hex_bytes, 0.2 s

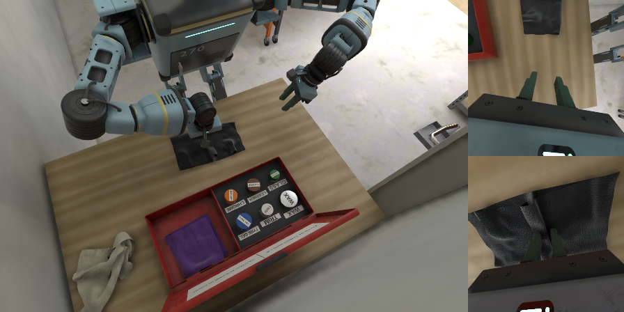R -66 849 481, 0 100 -1, -94 0 -35, 20. L 209 711 570, -42 91 -4, -11 -1 99, 36. Base. Camera 1690, 4 89 45, 100 -5 0

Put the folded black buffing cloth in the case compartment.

800800839800800800D28800800800800800800ACD800800800
